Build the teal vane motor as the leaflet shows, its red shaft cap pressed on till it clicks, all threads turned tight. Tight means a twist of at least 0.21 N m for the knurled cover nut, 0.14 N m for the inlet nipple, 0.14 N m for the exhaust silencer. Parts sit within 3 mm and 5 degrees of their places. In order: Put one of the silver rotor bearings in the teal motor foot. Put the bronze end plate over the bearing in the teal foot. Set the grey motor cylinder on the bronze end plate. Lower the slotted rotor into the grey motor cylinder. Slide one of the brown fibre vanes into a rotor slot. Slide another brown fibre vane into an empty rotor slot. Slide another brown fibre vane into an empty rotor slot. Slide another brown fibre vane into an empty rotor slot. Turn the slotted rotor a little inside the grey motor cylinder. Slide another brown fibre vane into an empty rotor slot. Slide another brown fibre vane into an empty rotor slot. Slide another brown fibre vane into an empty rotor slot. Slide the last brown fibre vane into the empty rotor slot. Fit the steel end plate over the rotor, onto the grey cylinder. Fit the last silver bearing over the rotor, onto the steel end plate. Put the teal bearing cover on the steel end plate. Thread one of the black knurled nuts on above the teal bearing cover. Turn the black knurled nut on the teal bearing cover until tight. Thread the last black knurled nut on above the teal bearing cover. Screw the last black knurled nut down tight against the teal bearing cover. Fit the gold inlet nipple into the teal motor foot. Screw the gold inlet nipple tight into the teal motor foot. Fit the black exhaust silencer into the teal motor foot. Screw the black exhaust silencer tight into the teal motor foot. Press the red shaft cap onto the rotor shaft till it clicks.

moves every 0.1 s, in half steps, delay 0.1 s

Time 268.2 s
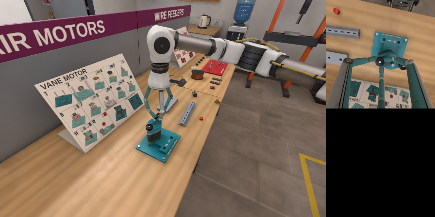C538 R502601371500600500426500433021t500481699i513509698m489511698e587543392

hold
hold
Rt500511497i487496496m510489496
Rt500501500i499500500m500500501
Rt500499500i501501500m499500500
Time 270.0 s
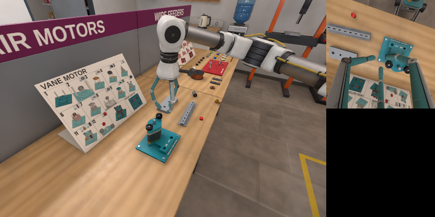C538 R511594380500600503438502422038t500474700i522513699m478513699e596540397

R634504602514396490500e637496539
R634506602516384487500e636494530
R635510601518374481500
R635512601517368477500
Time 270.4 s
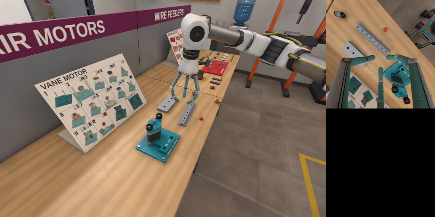C538 R532594397500599511486511402039t500474700i522513699m477513699e618539404

R633516600519366473500
R633518600518368470500
R633524600517374468500
R633528600517384468500
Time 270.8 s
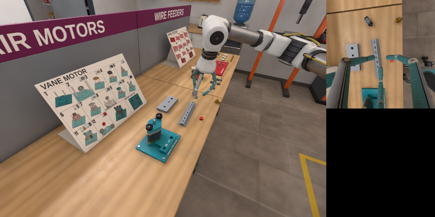C538 R553597414501598521555517418039t500474700i522513699m477513699e640540406

R631538599514396469500
R628546598513410471500
R613554586509424476500
R591556569508440479500
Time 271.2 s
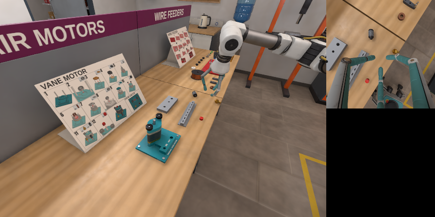C538 R573603431502595530593509465039t500474700i522513699m477514699e660541403

R565560548506458485500
R537562527504476491500
R519554512
hold
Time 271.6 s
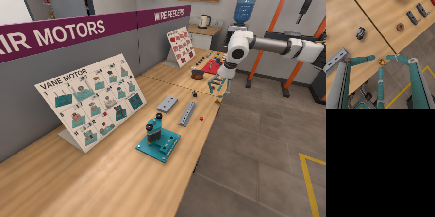C538 R585612441502594534600501492039t500474700i522513699m477514699e671542400

R503514499502498501500
R501502496
hold
R501498496500500500500
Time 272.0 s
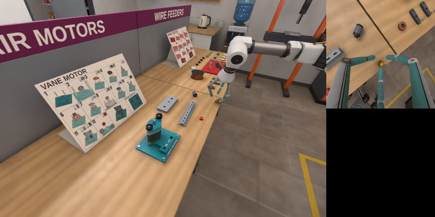C538 R586617442502594534600500494039t500474700i522513699m477513699e672542400

hold
R501500492
R501506485
R503512482t500502500i498499500m501499500
R503516486t500504499i495497499m505497499
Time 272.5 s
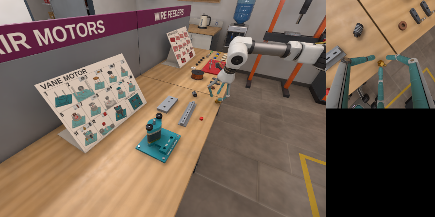C538 R586618441502594534600500494039t500474700i522513699m477513699e672542399

R501522492t500502500i498499500m502499500
R501528496t500503499i497498499m503498499
R501530496t500499500i501501500m499500500
R501526496t500499500
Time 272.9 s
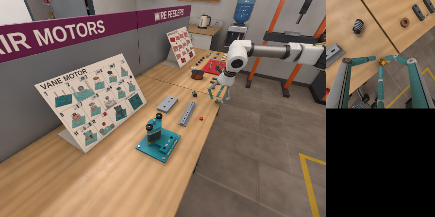C538 R586621440502594534600500494032t500477699i519511699m480512699e672542399

R501516498i502501501
Rm500500501
R501502498
hold
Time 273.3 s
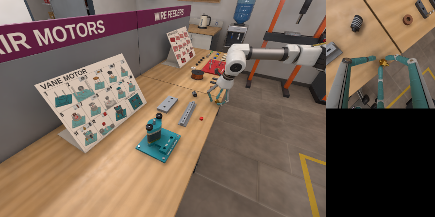C538 R586625440502594534600500494034t500477699i520512700m480512699e672543400

Rt500504500i495497500m504498500
Rm504498500
Rt500504500i495497500m504497500
Rt500504500i496497500m505497500
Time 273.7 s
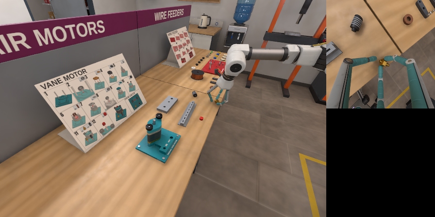C538 R586625440502594534600500494026t500480699i517509700m483510700e672543400

Rt500504501i499500500m501500500
Rt500501500i497499499m503499499
Rt500501499i494498498m506498498
hold
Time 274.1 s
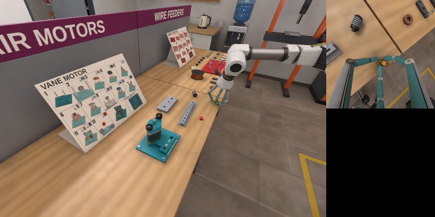C538 R586625440502594534600500494022t500484699i516508700m484509700e672543400

hold
hold
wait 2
R500470496
R497440492500498500500
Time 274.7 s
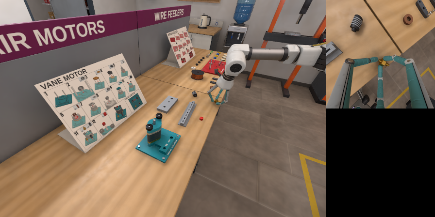C538 R586625440502594534600500494021t500485699i516507700m484508700e672543400

R481410478497490497500
R461398457497478492500
R435400430493466489500
R413408409492458486500
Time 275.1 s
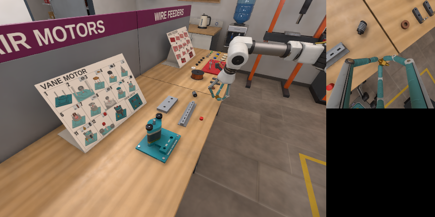C538 R584615438502594533600499498021t500485699i516507700m484508700e671542400

R399418393489450483500e401492529
R392430384487442482500e387484528
R389438381486434480500
R387446380486428480500
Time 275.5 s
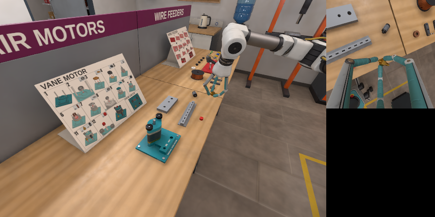C538 R569602423501596529597492523021t500485699i516507700m484508700e657541404

R385452379484422481500
R385458379483418483500
R384462377482412485500
R384466377482410485500
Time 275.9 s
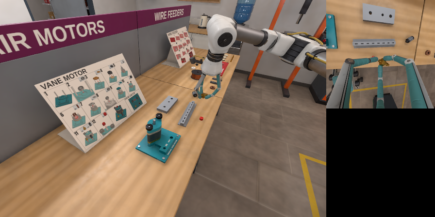C538 R551595404501598522578485561021t500485699i516507700m484508700e636538406

R382470376483410487500
R382474376483412489500e368484471
R382476376484416492500
R383480374485422494500
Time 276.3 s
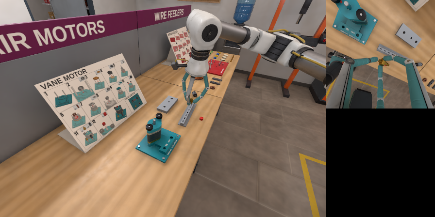C538 R533590384501599513539488591021t500485699i516507700m484508700e614536403

R383484374486428497500
R383488374488434498500
R386494377489442500500
R392502384491450501500
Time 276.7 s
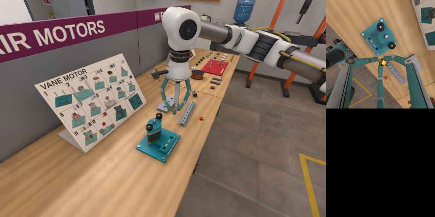C538 R514588364501600505499495600021t500485699i516507700m484508700e593534395

R409508401493460502500
R431514422495470502500
R456524451497482501500
R480532475
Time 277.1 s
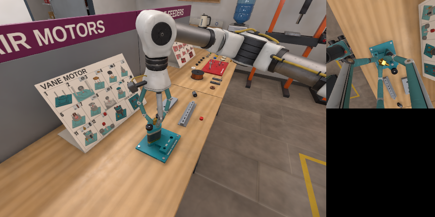C538 R499589348501600501475499597021t500485699i516507700m484508700e577534384

R495526492
R500516496
hold
R501500496
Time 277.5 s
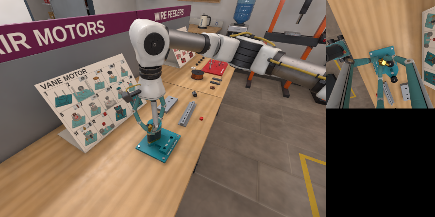C538 R496593345500600500471500596021t500485699i516507700m484508700e574536382

hold
hold
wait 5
R501504496
R501510496
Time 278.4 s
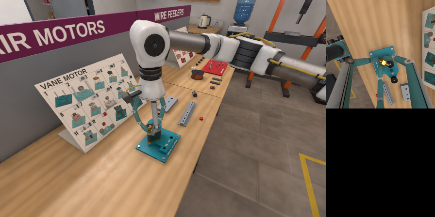C538 R496594345500600500471500596021t500485699i516507700m484508700e575537383

R501518496
R502520494
R502522494
R502522494498500499500
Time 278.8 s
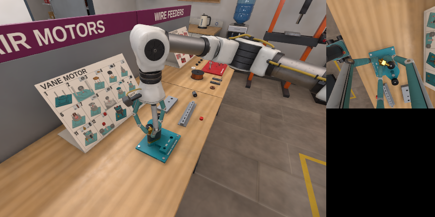C538 R496596344500600500471500596021t500485699i516507700m484508700e575538383

R501524498496500500500
R499524504492500499500
R497524507486500497500
R495522513482500495500
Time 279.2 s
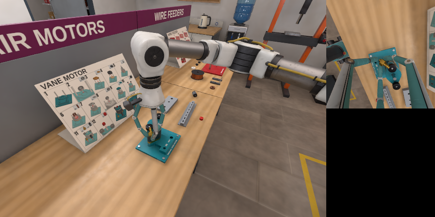C538 R496600344501600498471502596020t500485699i516507700m484507699e575540383

R496520516482500495500
R496516516484500496500
R498508512488500498500
hold
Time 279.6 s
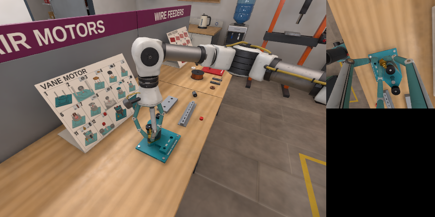C538 R495604347503599489471512595020t500485699i516507700m485507699e576544384

hold
R501498496500498500500
R506498485502496501500
R514500475502488505500
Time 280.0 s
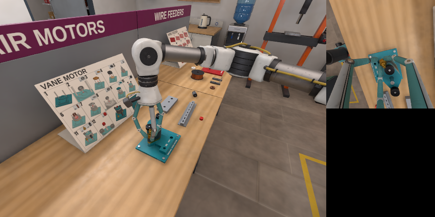C538 R495604347504599486471514595020t500485699i516507700m485507699e576545384

R528508476508468514500
R542516486514444525500
R551522496518426531500
R553524501523416535500
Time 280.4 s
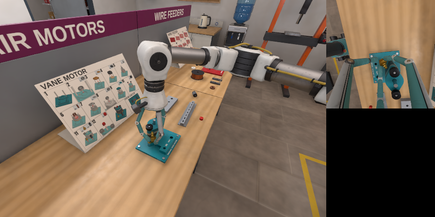C538 R499606345498600491453507588020t500485699i516507700m485507699e579545387

R552524503527414531500
R552526503529414530500e576500542
R552528505532416527500
R550530504533420525500
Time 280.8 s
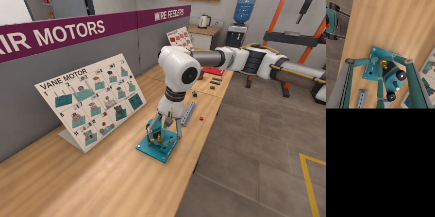C538 R506611346482598501419485557020t500485699i516507700m485507699e591547394

R540534502528440517500
R526534499519460512500
R513526499
hold
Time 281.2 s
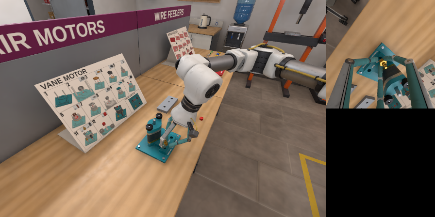C538 R511616347471595507408470525020t500485699i516507700m485507699e600547398

hold
hold
R501498496
hold
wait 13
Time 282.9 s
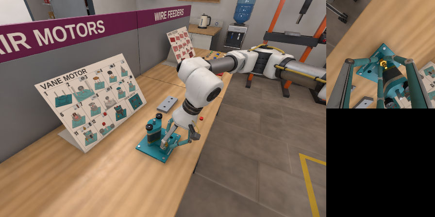C538 R511617348470595507408469524020t500485699i516507700m485507699e601548399

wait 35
R501502498502500505500
R500506496505500508500
R501510496
R501512496
R501508498501500503500
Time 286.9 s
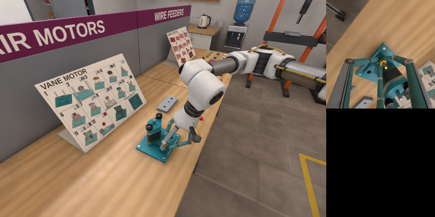C538 R511618348467594509409466523020t500485699i516507700m485507699e602548399

hold
hold
R501498496
Rm504499499
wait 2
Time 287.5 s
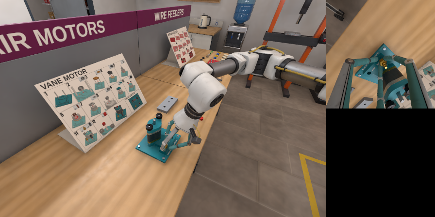C538 R511620347466594509409465523020t500485699i516507700m485507699e602549399

Rt500499500i495500499
Rt500496500i499502499m500502499
Rt500493501i504504500m496504500
Rt500493501i505505500m495505500
Ri505504500m495504500
Rt500498500i502502500m497501500
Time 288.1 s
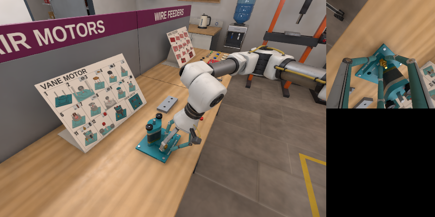C538 R511619347466594509409465523033t500477699i520511700m480512699e602549399

Rm499500500
hold
R499494497501500496500t500501500i499499500m501500500
R494488498504500491500t500505498i494496498m506497498
R490480498506500485500t500502500i498499500m501499500
R486476497508502479500t500501500i498499500m502499500
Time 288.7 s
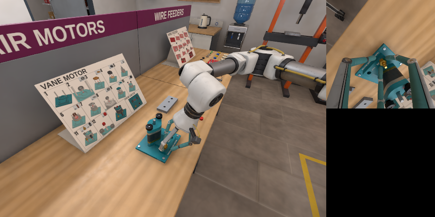C538 R511619348467594510409466523032t500478699i519511699m480511699e601548399

R486476497507502477500t500504500i494497499m506497499
R486474497507502477500t500503501i497498501m503499501
R489480496507502481500t500503501i498499501m502499501
R493488497t500501500i499499500m501499500
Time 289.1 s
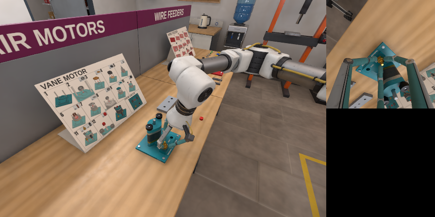C538 R509616348479597513405476522021t500482699i514508699m486509698e593546395

Rt500507498i491495497m508495497
R501498498t500505500i496497500m503498500
Ri498499501m501499501
Rt500502501i503502501m501499502
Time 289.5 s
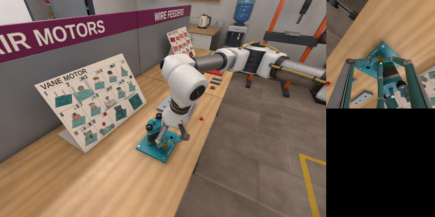C538 R508615348483597515405480522011t500487698i509506698m490506698e589545393

Rt500504500m503498500
Rm504498500
Rt500503498i494496498m504498498
Rt500505497i490494497m506496497
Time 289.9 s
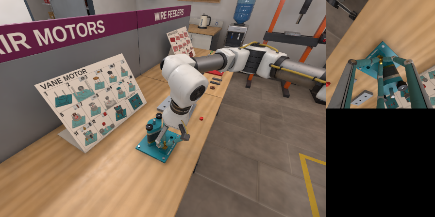C538 R509615348483597516405480522011t500489700i512507699m490506700e589545393

R501498498494526504500t500505498
R501498496488568510500t500505499m507496497
R501498498481612516500t500506499i492496498m509495497
R501498496477638521500t500506498
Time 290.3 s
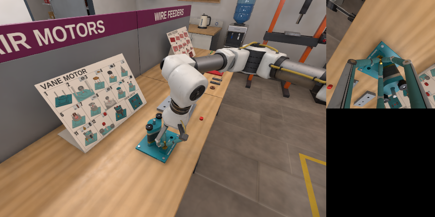C538 R509615348484597515408479533007t500490699i509505698m491505699e589545393

R501498496476648523500i491497497m507494497
R501498496476650525500i490497496m506493497
R501498498476652525500t500506498i488496495m508492496
R501498498476652525500t500505499i489497496m506492497
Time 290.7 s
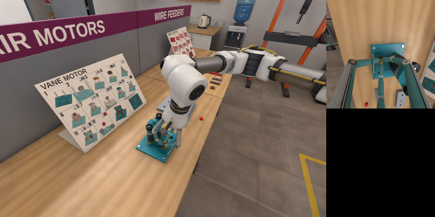C538 R509615348484598515460480589006t500491698i509504699m492506699e589548393

R501498498476654525500t500506498i488497495m507492496e504516501
R501498498476654523500t500506498i488498496m506492497
R501498498476654525500t500505498i489498496m505493497
R501498498476652525500t500506498i487498495m506492497
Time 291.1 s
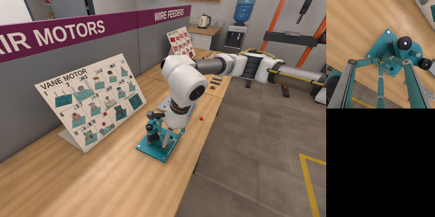C538 R509615348484597515541493591006t500491699i509504699m493505698e589551393

R501498496476652525500t500505498i489498496m505493498
R501498496476652525500t500506498i489499496
R501498496480628520500m504494498
R501498496486584514500m504493498
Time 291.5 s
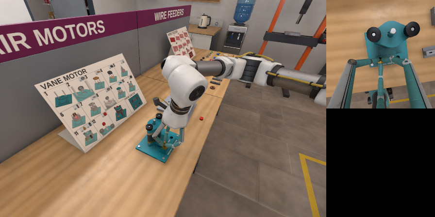C538 R509615348484597515594511531006t500490699i509504699m492505698e589555392

hold
hold
hold
R501496498500502500500
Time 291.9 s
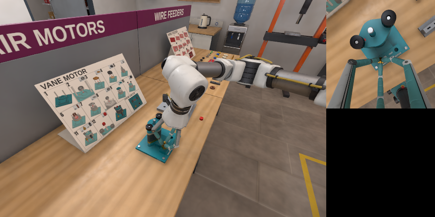C538 R509615348483597515598517495006t500490699i508505698m492504698e589557392

hold
hold
Rt500503499i495499498m502497499
R501494498503492499500t500499500i501500500m501500500
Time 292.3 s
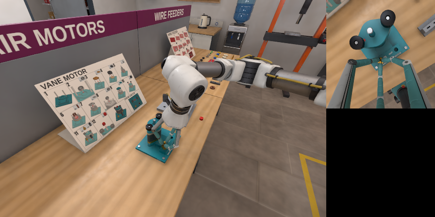C538 R509615348484598515598517494006t500490699i508505698m491504698e589557392

R501494498509454493500m500501500
R501494498516410487500t500499500i501501500m499501500
R501496498520374480500t500498500i502501500m498501500
R501496496524356477500t500497500i502501500m498501500
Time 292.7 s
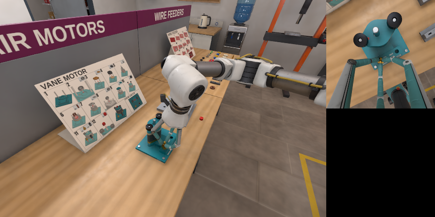C538 R508615348484597515598514513010t500488699i509506699m490505698e589556392

R501498496524350477500i502501500
R501498496526348478500t500498500i502501500m498501500
R503498499526348476500i502501500m498502500
R503496499526348476500t500499500i502501501m498502501
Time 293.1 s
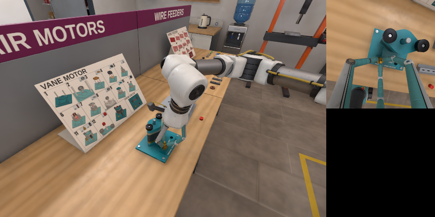C538 R508615348484597515560498580015t500485699i512507699m488506699e589552392

R501496498526348476500t500499500
R501498498524348475500
R501498496524348475500
R501498496524348475500
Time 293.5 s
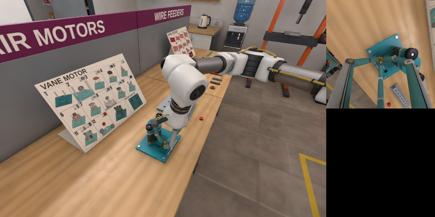C538 R509615348483597516481481596020t500484699i514508700m486508699e589549393

R501498496524346475500
R501498498526346476500t500502500i497498500m502499500e505478504
R501500498526348476500t500505500i496497500m504498500
R501500498524356477500i495497500m504498500
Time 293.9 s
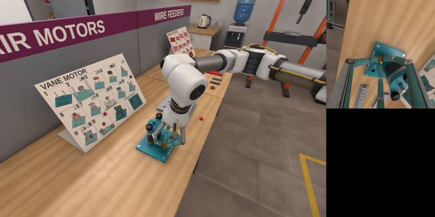C538 R509615348484597515415478548019t500484699i513508700m486508699e589546393

R501500496517394483500t500505500i496498500m504498500
R501500498508446490500t500501500i498499499m502499499
R501498498497522503500t500504498i493496497m506496497
R501498498486588514500t500506497i491493495m509495496
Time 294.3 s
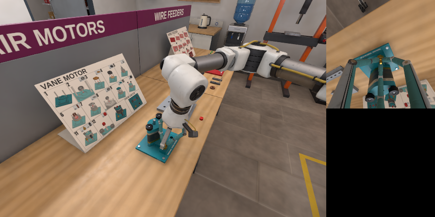C538 R509615348484597515402486486009t500489699i509506700m490506700e589543393

R501498496479632522500i491493496
R503498497476652525500i491495496m507496497
R501498496473658526500
R501498496473660526500t500506498i488496496m507494497
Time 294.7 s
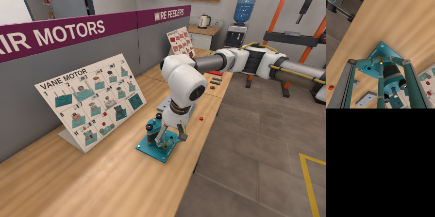C538 R509615348484597515407480531007t500491698i509504699m492506698e589546393

R501498498473662526500i486495495m507492497e504516501
R501496498473662526500t500507498i485494494m509491496
R501496498473662526500m508492496
R501496498473662526500
